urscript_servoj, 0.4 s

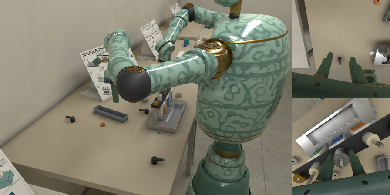R joints 107 15 -116 114 -110 76 -100, 360 -32 157, 0 0 -100, 9 100 0, 35. L joints 99 78 -85 128 136 -118 -89, 350 338 270, 0 0 -100, 1 -100 0, 39. Torso joints 378. Base. Camera -217 1070 730, 47 -76 -45, -85 -52 0
servoj([1.8708, 0.2538, -2.0279, 1.9849, -1.9145, 1.3214, -1.7440]) # right
rq_move(174) # right
servoj([1.7242, 1.3596, -1.4911, 2.2363, 2.3670, -2.0625, -1.5541]) # left
rq_move(164) # left
set_torso([0.378])
set_base([0.000, 0.000, 0.0000])

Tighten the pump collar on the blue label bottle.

servoj([1.7890, 0.2886, -1.9439, 1.9826, -2.0029, 1.4287, -0.9175]) # right
rq_move(255) # right
servoj([1.7220, 1.3600, -1.4918, 2.2365, 2.3640, -2.0602, -1.5559]) # left
set_base([0.000, 0.000, -0.0001])
